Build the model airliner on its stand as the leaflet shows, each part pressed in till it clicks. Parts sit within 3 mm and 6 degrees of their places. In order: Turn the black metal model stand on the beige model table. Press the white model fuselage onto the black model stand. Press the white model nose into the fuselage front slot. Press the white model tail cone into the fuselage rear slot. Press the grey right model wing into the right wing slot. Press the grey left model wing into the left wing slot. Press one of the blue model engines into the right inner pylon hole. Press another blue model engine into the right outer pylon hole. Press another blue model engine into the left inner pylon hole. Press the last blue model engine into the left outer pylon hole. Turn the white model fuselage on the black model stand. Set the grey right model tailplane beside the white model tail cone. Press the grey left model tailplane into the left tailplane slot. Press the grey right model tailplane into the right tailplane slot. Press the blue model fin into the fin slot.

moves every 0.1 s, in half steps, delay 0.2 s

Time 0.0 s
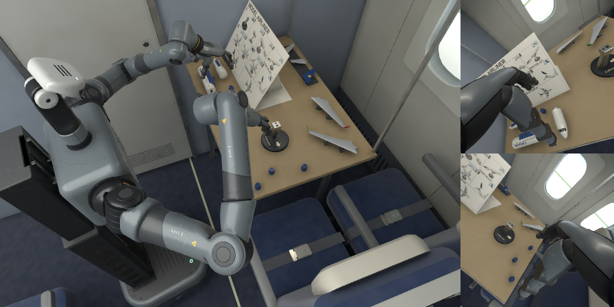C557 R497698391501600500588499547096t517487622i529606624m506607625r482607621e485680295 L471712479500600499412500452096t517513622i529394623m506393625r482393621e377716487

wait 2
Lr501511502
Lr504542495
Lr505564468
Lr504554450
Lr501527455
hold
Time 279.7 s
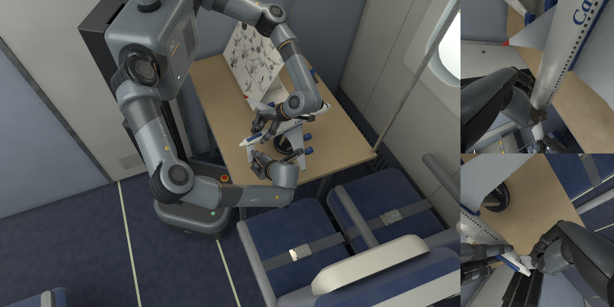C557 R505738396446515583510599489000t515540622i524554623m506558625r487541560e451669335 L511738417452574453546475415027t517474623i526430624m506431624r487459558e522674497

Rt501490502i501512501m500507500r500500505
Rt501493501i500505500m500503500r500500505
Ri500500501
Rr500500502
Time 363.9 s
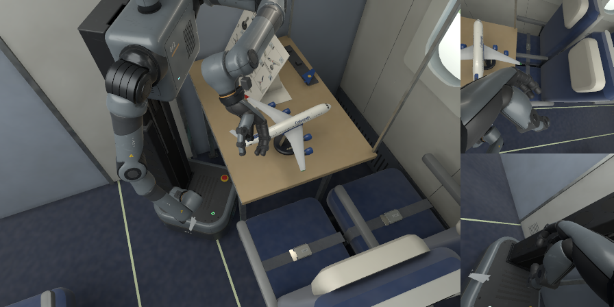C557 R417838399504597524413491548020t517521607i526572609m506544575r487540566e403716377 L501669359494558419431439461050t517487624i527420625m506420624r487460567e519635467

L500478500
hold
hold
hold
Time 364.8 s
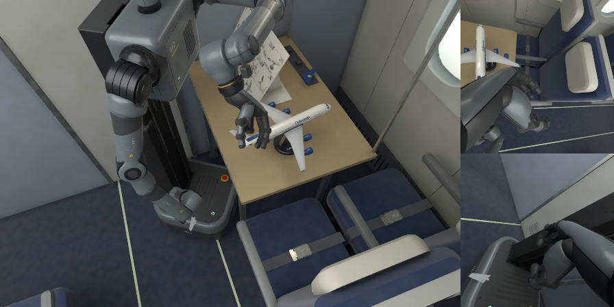C557 R417839399504597524413491548020t517521607i526572609m506544575r487540566e403717377 L501665359494558419431439461050t517487624i527420625m506420624r487460567e518634467

R500534500e502534499 L500534500e501534502
R500540500e500540500 L500540500e501540502
R500546500e505544502 L500546500e501544502
R500554500e513548506 L500554500e501548502
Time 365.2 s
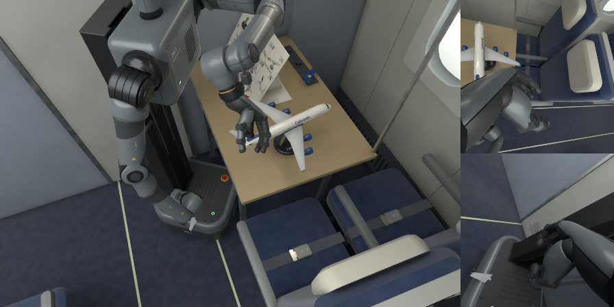C557 R417847399504597524413491548020t517521607i526572609m506544575r487540566e404724377 L501673359494558419431439461050t517487624i527420625m506420624r487460567e518642467

R500550500e510546503 L501552502e501546502
R500542500e502542499 L501544502e501544502
R500540500e498540501 L500538500e500540500
R500540500e498542501 L498540501e500540500
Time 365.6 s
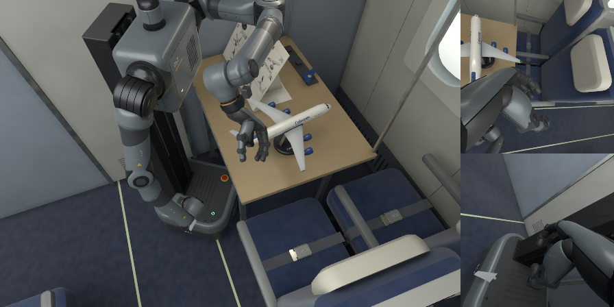C557 R417856399504597524413491548020t517521607i526572609m506544575r487540566e405733378 L501683359494558419431439461050t517487624i527420625m506420624r487460567e519652467

R500542500e500542500 L498542501e500542500
R500540500e497540499 L500538500e500542500
R501540502e500542500 L500540500e500542500
R500540500e497540499 L500540500e500540500
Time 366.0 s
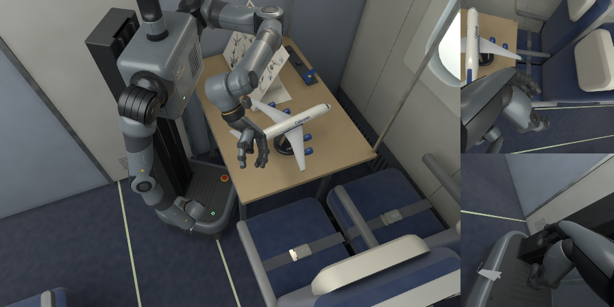C557 R417865399504597524413491548020t517521607i526572609m506544575r487540566e405742378 L501691359494558419431439461050t517487624i527420625m506420624r487460567e518661467

R500542500e500542500 L500544500e500542500
R500540500e500542500 L500540500e500542500
R500540500e500540500 L500540500e500540500
R500540500e497540499 L500538500e500540500
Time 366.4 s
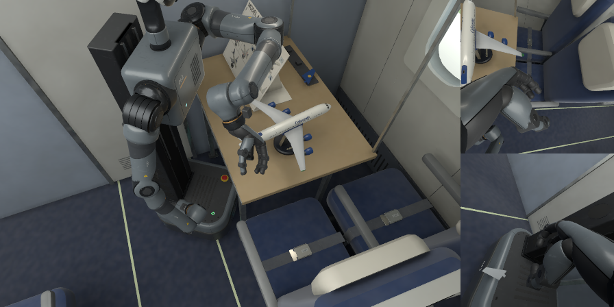C557 R417875399504597524413491548020t517521607i526572609m506544575r487540566e405751378 L501701359494558419431439461050t517487624i527420625m506420624r487460567e518670467

R500542500e500542500 L501542502e501542502
R500540500e500542500 L500542500e501542502
R500540500e497540499 L500540500e500540500
R500542500e500542500 L500540500e500542500
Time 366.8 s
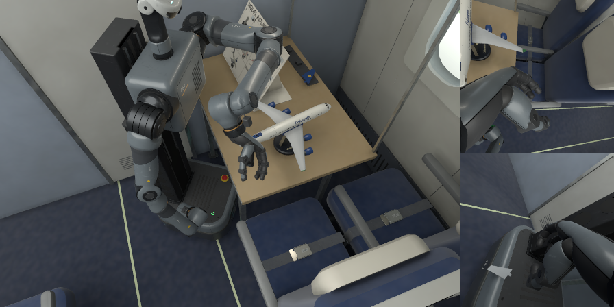C557 R417883399504597524413491548020t517521607i526572609m506544575r487540566e405760378 L501709359494558419431439461050t517487624i527420625m506420624r487460567e518678467

R500544500e503542501 L500542500e500542500
R500540500e500540500 L500540500e500542500
R500540500e500540500 L500540500e500540500
R498540501e500540500 L500542500e501540502
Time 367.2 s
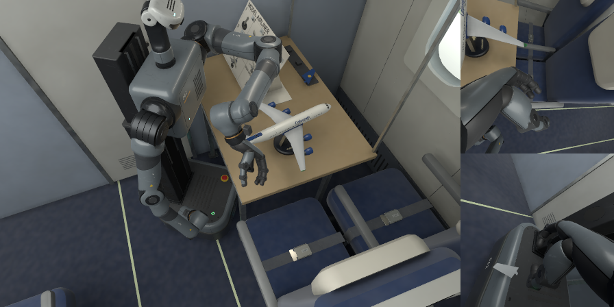C557 R417893399504597524413491548020t517521607i526572609m506544575r487540566e405769378 L501719359494558419431439461050t517487624i527420625m506420624r487460567e518687467

R501538502e497540499 L500538500e501540502
R500540500e497540499 L501540502e501540502
R500542500e500542500 L499542503e500542500
R500540500e500542500 L498540501e500542500
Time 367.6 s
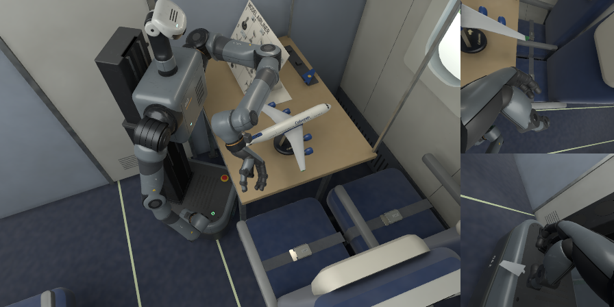C557 R417901399504597524413491548020t517521607i526572609m506544575r487540566e405778378 L501727359494558419431439461050t517487624i527420625m506420624r487460567e518696467

R500540500e500540500 L500540500e500542500
R500540500e500540500 L500540500e500540500
R500538500e497540499 L500538500e500538500
R500536500e495540498 L500536500e500538500
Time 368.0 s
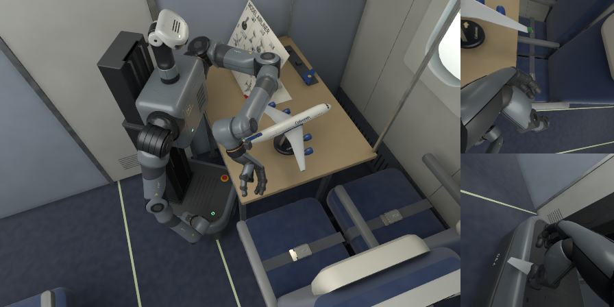C557 R417910399504597524413491548020t517521607i526572609m506544575r487540566e405787378 L501736359494558419431439461050t517487624i527420625m506420624r487460567e518705467

R500532500e490538495 L500532500e500538500
R500526500e487532494 L500524500e500532500
R500516500e492520496 L500516500e500520500
R498508501e500508500 L500508500
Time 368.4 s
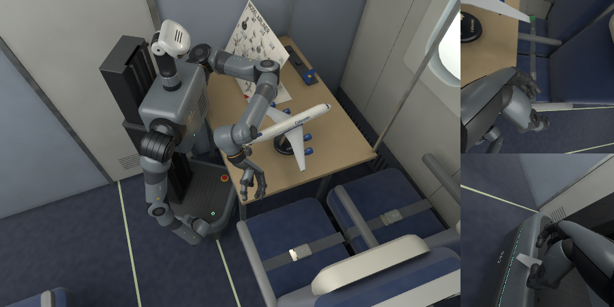C557 R417917399504597524413491548020t517521607i526572609m506544575r487540566e403795377 L501743359494558419431439461050t517487624i527420625m506420624r487460567e518713467

hold
R500502500
hold
hold
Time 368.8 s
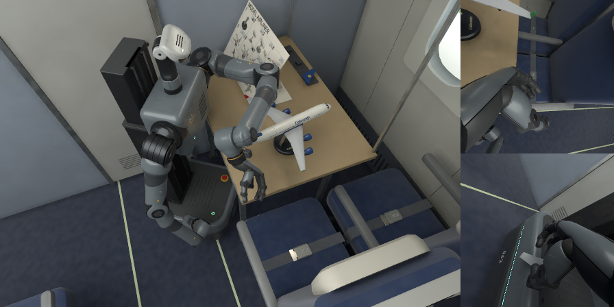C557 R417919399504597524413491548020t517521607i526572609m506544575r487540566e403796377 L501744359494558419431439461050t517487624i527420625m506420624r487460567e518714467

R500502500
R498512501496502499500
R497522503493502498500
R496524501
R500520500
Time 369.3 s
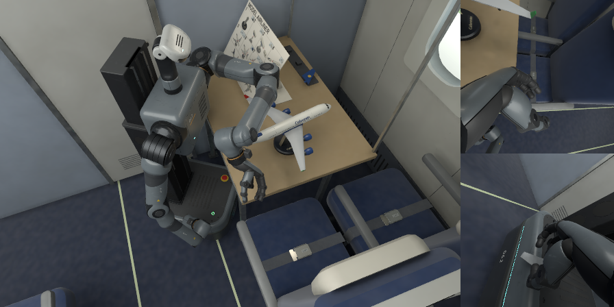C557 R417921399504598522413493549020t517521607i526572609m506544575r487540566e405796378 L501745359494558419431439461050t517487624i527420625m506420624r487460567e518714467

R502518499
R500516500
hold
hold
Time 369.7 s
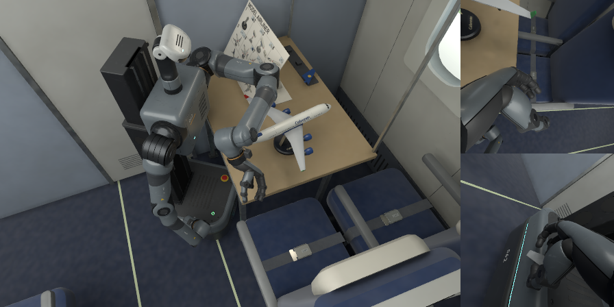C557 R417925400505598521413493549020t517521607i526572609m506544575r487540566e410798380 L501745359494558419431439461050t517487624i527420625m506420624r487460567e518714467

hold
R500502500t500504500i500495500
hold
Rt500504500
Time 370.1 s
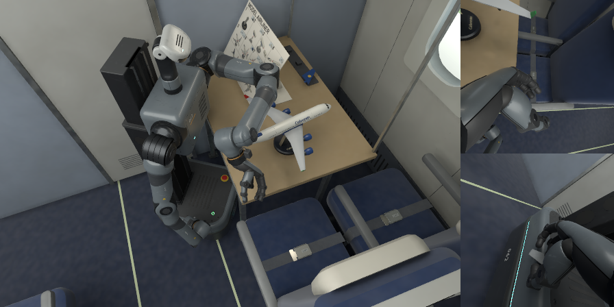C557 R416925399504598521413493549019t517522607i526571609m506544575r487540566e410798381 L501745359494558419431439461050t517487624i527420625m506420624r487460567e518714467

Rt500503500i500495500
Ri500495500
Rt500502500
Rt500502500i500495500
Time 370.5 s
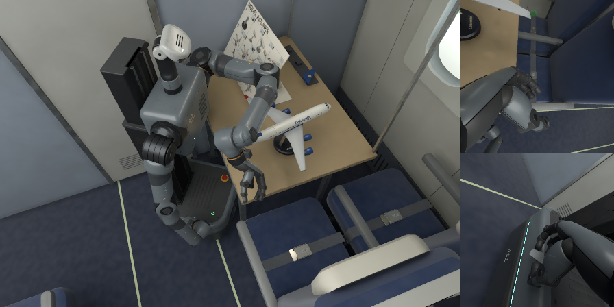C557 R417926399505598521413493549012t518526607i526565609m506544575r487540566e411798381 L501745359494558419431439461050t517487624i527420625m506420624r487460567e518714467

Rt500503500i500495500
Rt500503500i500495500
Rt500500499i500500499
Rt500502499i500498498m500500498r500500498
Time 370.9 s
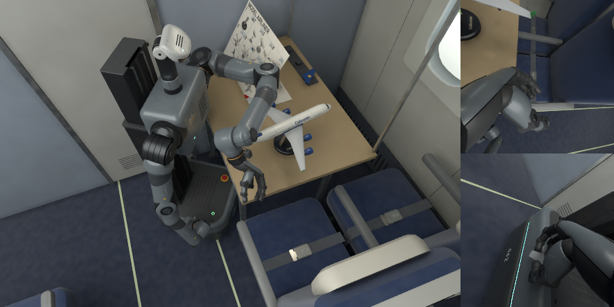C557 R417926399505598521413493549007t517528608i525560609m506544575r487540566e411798381 L501745359494558419431439461050t517487624i527420625m506420624r487460567e518714467

Rm500500497r500500497
R500496500t501504499i500497499
R500490500i500497499m500500497r500500497
R501486502i500496499m500500497r500500497
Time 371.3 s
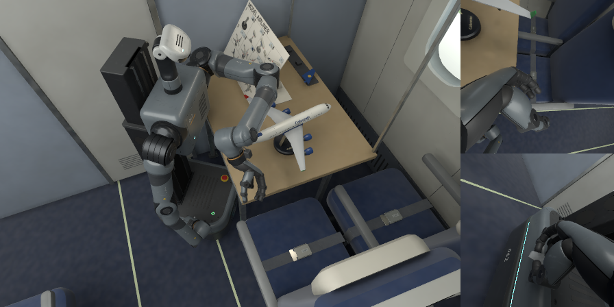C557 R417925399505598521413493549006t517529607i525559608m506544573r487541564e410798380 L501745359494558419431439461050t517487624i527420625m506420624r487460567e518714467

R499484503t500503499m500500497
R502482510t500504499m500500497r500500497
R505482519i500496499m500500497
R506480528m500500497r500501498
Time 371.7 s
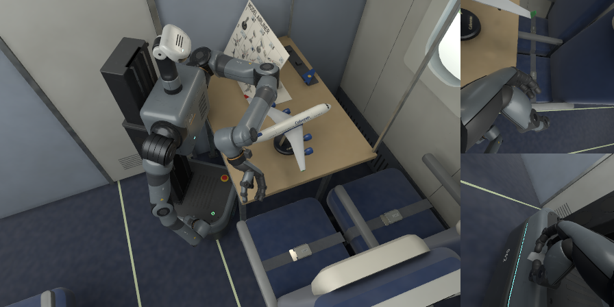C557 R417922400505598521413493549005t517529608i525558608m506544569r487541561e405797378 L501745359494558419431439461050t517487624i527420625m506420624r487460567e518714467

R509478531
R509478531
R508480527
R505484519
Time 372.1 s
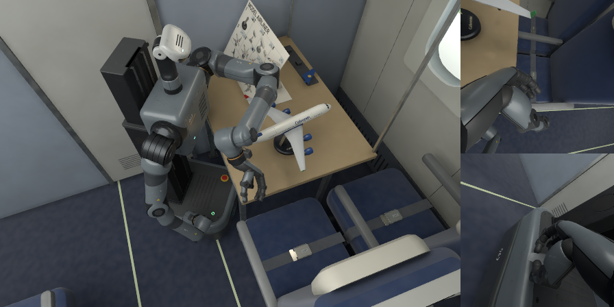C557 R418918406505598521413493549005t517529608i525558609m506544566r487541559e401796378 L501745359494558419431439461050t517487624i527420625m506420624r487460567e518714467

R502492510
hold
hold
hold
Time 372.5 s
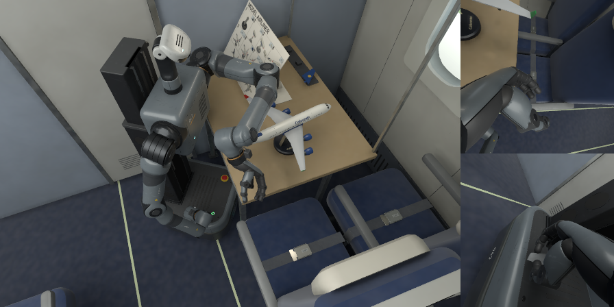C557 R419915409504598521413493549005t517529608i525558609m506544566r487541559e400795378 L501745359494558419431439461050t517487624i527420625m506420624r487460567e518714467

R502498499 L500498500
R502494499e498494505 L500492500e501492502
R500486500e498486507 L500484500e501484502
R498478501e501476504 L501476502e501476502
R500470500e502470499 L501470502e500470500
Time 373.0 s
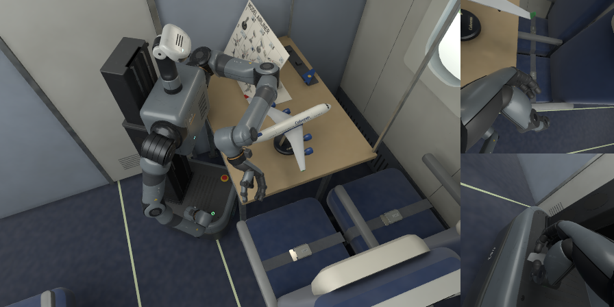C557 R419914409505598521413493549005t517529608i525558609m506544566r487541559e400794378 L501743359494558419431439461050t517487624i527420625m506420624r487460567e518712467

R500462500e500464500 L500464500e500464500
R500456500e497458499 L500456500e500458500
R500450500e494454496 L498448501e500454500
R500448500e494454496 L500448500e500454500
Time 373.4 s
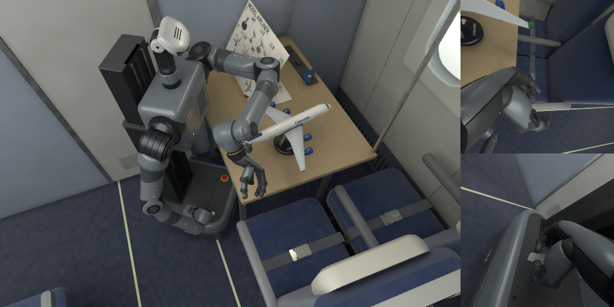C557 R419904409505598521413493549005t517529608i525558609m506544566r487541559e399786378 L501734359494558419431439461050t517487624i527420625m506420624r487460567e518704467

R500452500e497454497 L500452500e500454500
R500458500e500458500 L500458500e500456500
R500460500e500460500 L500460500e500460500
R498458501e500460500 L500460500e500460500
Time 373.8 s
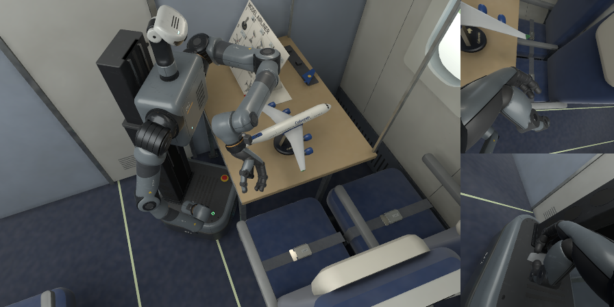C557 R420894409505598521413493549005t517529608i525558609m506544566r487541559e398776377 L501723359494558419431439461050t517487624i527420625m506420624r487460567e518694467

R498456501e500458500 L498458501e500458500
R500460500e503458501 L498458501e500458500
R500460500e503460501 L500458500e500458500
R500460500t502505498m500501499r500501499e501460502 L500460500e500460500
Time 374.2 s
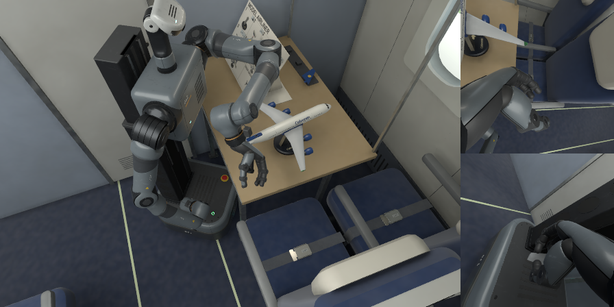C557 R419885409505598521413493549005t517529608i525558609m506544566r487541559e398767377 L501714359494558419431439461050t517487624i527420625m506420624r487460567e518685467

R500460500e501460502 L500462500e501460502
R500458500e500458500 L500458500e500458500
R500458500e502458499 L500456500e500458500
R500456500e499458498 L500456500e500458500
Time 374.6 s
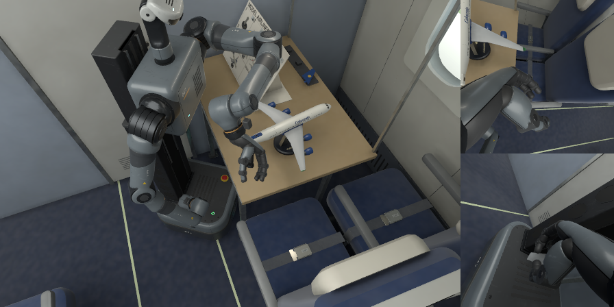C557 R419876409505598521413493549005t517529608i525558609m506545565r487542558e398758378 L501705359494558419431439461050t517487624i527420625m506420624r487460567e518676467

R500458500e500460500 L500458500e501458502
R500460500e501460502 L501460502e501458502
R500458500e500458500 L501460502e501460502
R500458500e502458499 L500460500e500460500
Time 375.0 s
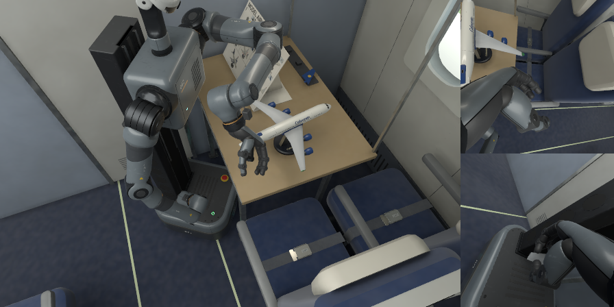C557 R419868409505598521413493549005t517529608i525558609m506545565r487542558e398749378 L501697359494558419431439461050t517487624i527420625m506420624r487460567e518667467

R498458501e500458500 L500458500e500458500
R500458500e500458500 L500456500e500458500
R500458500e500458500 L500456500e500456500
R500458500e500458500 L500458500e500458500
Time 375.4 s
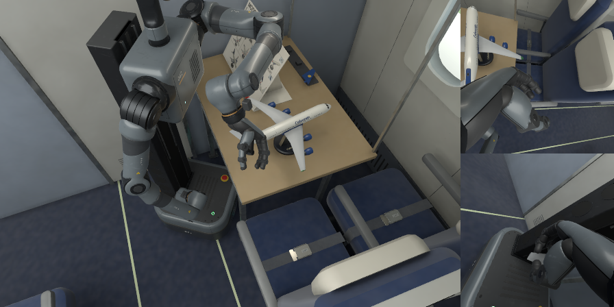C557 R419859409505598521413493549005t517529608i525558609m506545565r487542558e398740377 L501688359494558419431439461050t517487624i527420625m506420624r487460567e518658467

R500460500e503460501 L500460500e500460500
R500458500e501458502 L500458500e500458500
R500458500e503458501 L498458501e500458500
R500456500e500456500 L498456501e500456500
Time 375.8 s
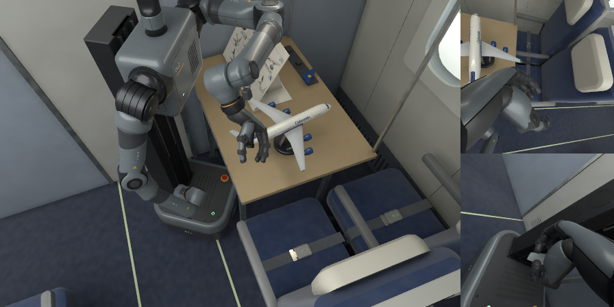C557 R419850409505598521413493549005t517529608i525558609m506545565r487542558e398731378 L501679359494558419431439461050t517487624i527420625m506420624r487460567e518649467

R500456500e500458500 L500456500e500456500
R500456500e500458500 L500456500e501456502
R500460500e503460501 L500462500e501460502
R500468500e508464505 L500468500e501464502
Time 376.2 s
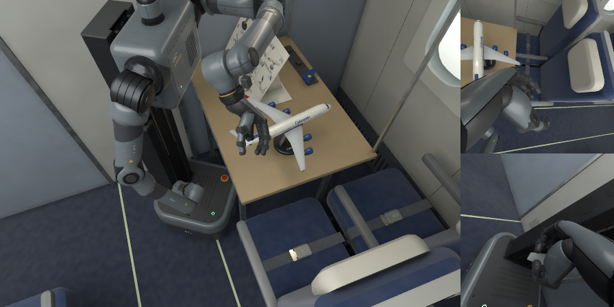C557 R419840409505598521413493549005t517529608i525558609m506545565r487542558e398721377 L501669359494558419431439461050t517487624i527420625m506420624r487460567e518640467

R500476500e511470507 L501476502e503470501
R501484502e506480504 L501484502e501480502
L500492500
hold
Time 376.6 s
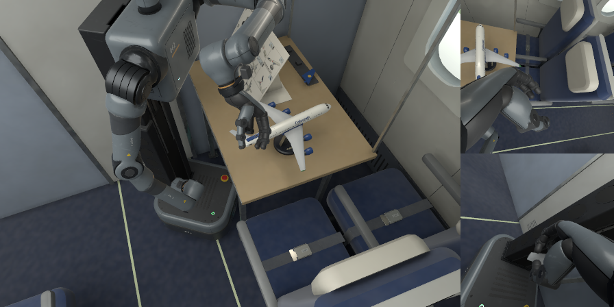C557 R419835409505598521413493549005t517529608i525558609m506545565r487542558e400715379 L501665359494558419431439461050t517487624i527420625m506420624r487460567e518633467

hold
hold
R500498500
L501498502
R500498500 Lt500501500i500498500m500502499
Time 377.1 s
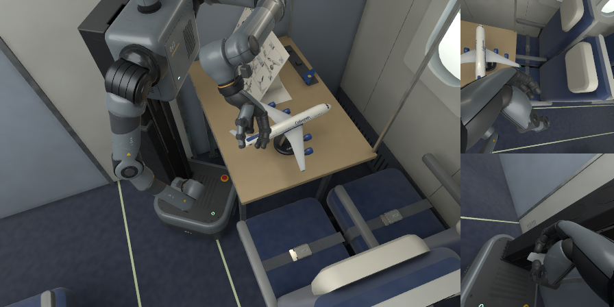C557 R419835409505598521413493549005t517529608i525558609m506545565r487542558e400715379 L501664359494558419431439461050t517487624i527420625m506420624r487460567e518633467

Lt500508501i501491501m500515493
Lt500517501i502482501m500528478
Lt500523499i502478499m500532461
Lt501519497i502484497m500522460
Li501492498m500509476
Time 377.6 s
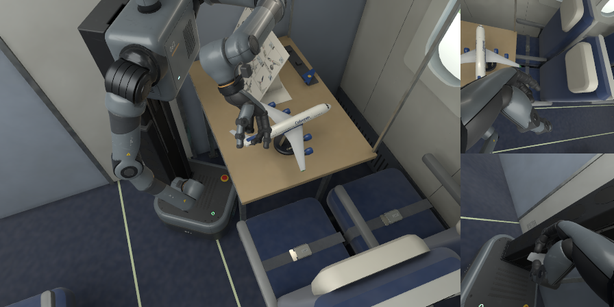C557 R419835409505598521413493549005t517529608i525558609m506545565r487542558e400715378 L501664359494558419431439461063t516506624i528400625m506452595r487460567e518633467

Lm500503491
Lm500500495
hold
hold
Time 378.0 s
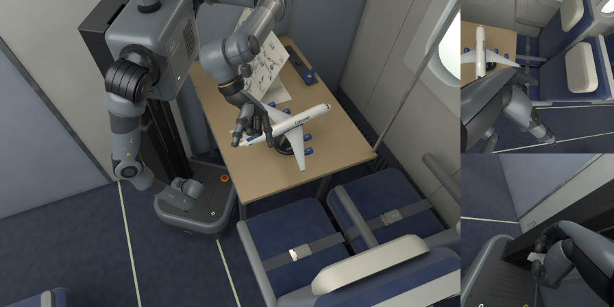C557 R419835409505598521413493549005t517529608i525558609m506545565r487542558e400715378 L501664359494558419431439461070t517512622i529395624m506457577r487460567e518633467

R508476499502506495500 L502520518496494506500t500489502i500504501
R517448500504512488500 L506540538493486509500t499483502i499510501
R521424499506514483500 L512556557492480514500t500483501i499512501
R525410497509516478500 L518562572492478520500t500487500i499513500
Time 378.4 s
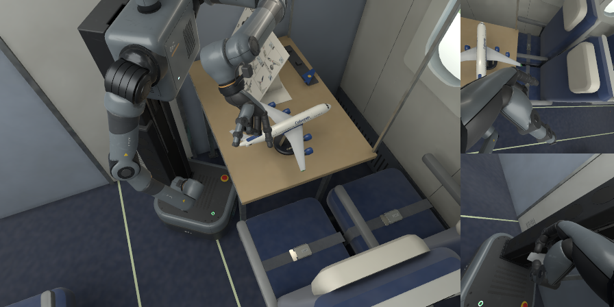C557 R422828409511597523416497554005t517529608i525558609m506545565r487542558e394712376 L502670364497555416437434459056t517501624i528402625m506456575r487460567e521636471

R526400495513518476500 L530556581494476530500t500488500i499512500
R529396492514518480500e430444483 L542544587499474539500t500486500i499512500
R533396490515514484500 L553526587505476547500t500483500i499512500
R536398489516514486500 L561514586508480550500t500488500i499512500
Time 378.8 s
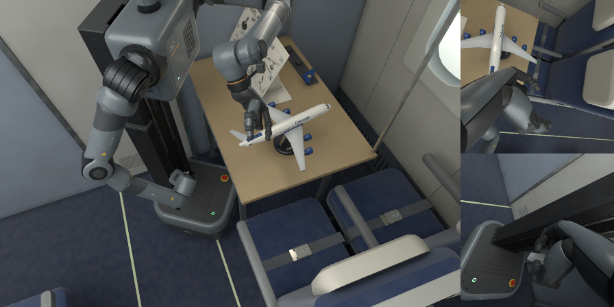C557 R428809408527592527422504563005t517529608i525558609m506545565r487542558e378701370 L508680379501552414458423453035t517488624i527415625m506456575r487460567e527647487

R538398488517512487500 L568512586510484550500t500492500i499512500
R541400489517510489500 L570514585508488546500t500494500i499512500
R543400489516508492500e481470488 L568520586506490540500t500493500i499512500
R545400490515508494500 L563528585504492533500t501490498i499512497m500500499r500500499
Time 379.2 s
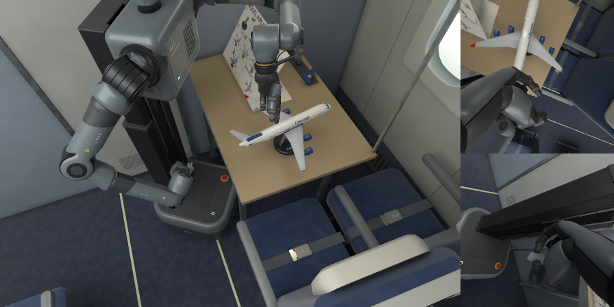C557 R437785406539585536429503570005t517529608i525558609m506545565r487542558e371691366 L523684401491555417498416445014t517474624i525432625m506456575r487460567e528655507

R547402494516508496500 L557538586501496525500t500501500i500502500m500501500r500501500e479536576
R551402494514506497500 L553546587501498519500t500499500i500501500m500501500r500501500e473536578
R554404495513504500500 L546552585498498513500t501484495i499516494m500500499r500500499
R556406496511504500500 L544554586497498510500t499500500i500501500m500499500r500499500
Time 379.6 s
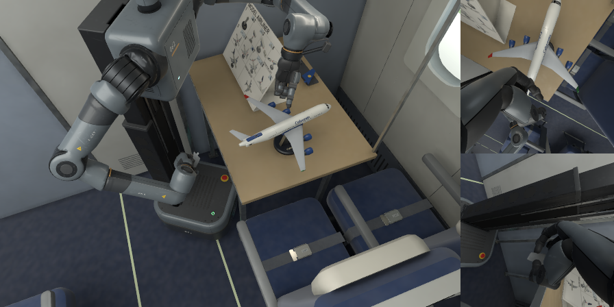C557 R448763404542580542432497574005t517529608i525558609m506545565r487542558e370686363 L535692420484553417514418445006t517470623i525438625m506457575r487460567e523663525

R559408498511504502500 L542554587t500493498i499506498m500499500
R562408501510502503500 L539552588499500503500t499508503i501491504m500500501r500500501
R568410505508502504500e549526476 L535544583501500502500
R571414508507502506500e561532475 L533534577503498501500
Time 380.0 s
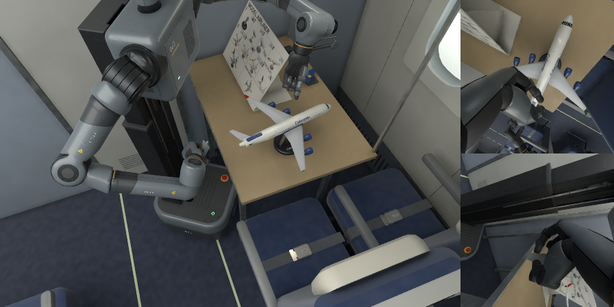C557 R460744405542578546434491575005t517529608i525558609m506545565r487542558e375687357 L543704439482551416518417446000t517465623i524442624m506456575r487460567e516666540

R576420509505500507500e577534472 L525526561504498501500t500502500
R579424512503500508500 L518520543503496503500i500499500
R583430517501500508500 L509512520503498503500
R589436521500498511500 L504504505
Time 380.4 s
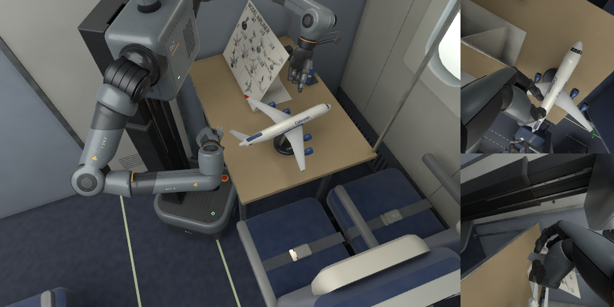C557 R474728407538579548435486575005t517529608i525558609m506545565r487542558e391694351 L547708450483552416520419445005t517469623i525439625m506456575r487460567e510666548

R593446526498498511500
R596456529495498510500
R600468534493498511500e637512507
R601480537493498511500e635506521
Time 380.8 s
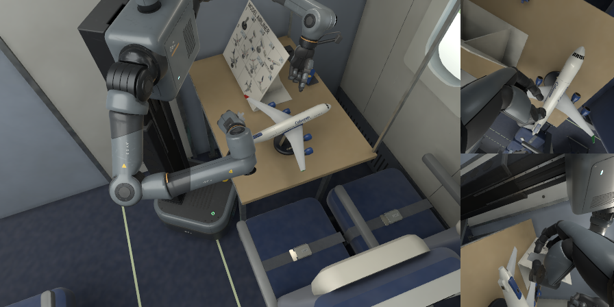C557 R494717412531583547436482574005t517529608i525558609m506545565r487542558e420699347 L548709451483553417520419445005t517469623i525438625m506456575r487460567e510666548

R604496539491498512500e627498528
R601508537491498510500
R597518537491498510500
R592524536491498510500
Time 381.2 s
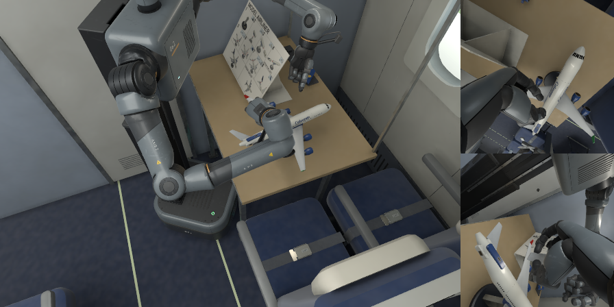C557 R518716422521589541436480574005t517529608i525558609m506545565r487542558e448698353 L548709451483553417520419445005t517469623i525438625m506456575r487460567e511666548

R585526535492500507500
R576526532493500505500
R559520527495502504500
R540512522
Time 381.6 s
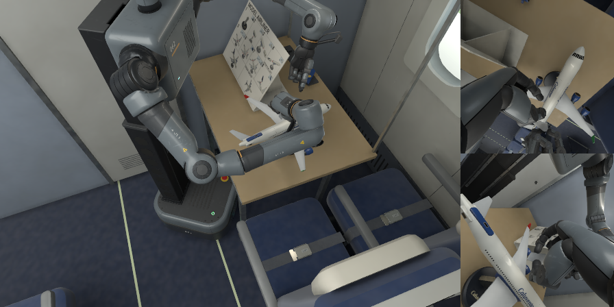C557 R535721429514592536436480574005t517529608i525558609m506545565r487542558e468693363 L548709451483553417520419445005t517469623i525438625m506456575r487460567e511666548

R519506510
R504502501
R499500498
R499500498500500500500
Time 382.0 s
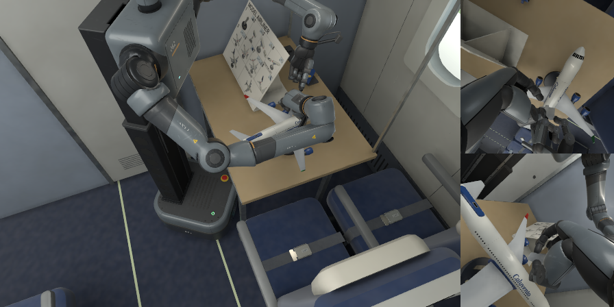C557 R539722431514592536437480575005t517529608i525558609m506545565r487542558e472691367 L548709451483553417520419445005t517469623i525438625m506456575r487460567e511666548

hold
R501500502
hold
hold
